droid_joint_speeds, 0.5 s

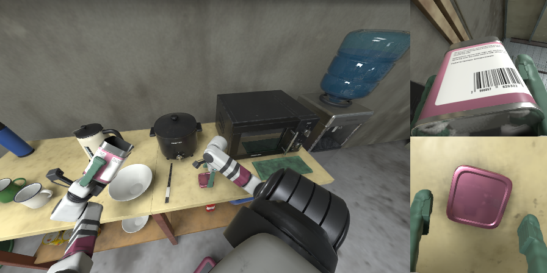R joints 2 31 113 41 -104 -39, 372 -348 50, 10 15 -98, 81 -58 0, 100. L joints 48 -6 27 -50 94 -69, 505 -47 338, -12 -78 62, -70 51 51, 83. Torso joints 783. Camera 109 -61 659, 52 -53 -66, -71 -70 0

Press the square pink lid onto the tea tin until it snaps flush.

[0.03, -0.20, -0.21, -0.25, 0.09, -0.18, 0.00, -0.01, 0.00, 0.01, 0.00, -0.01, 0.00, 0.26, 0.000]
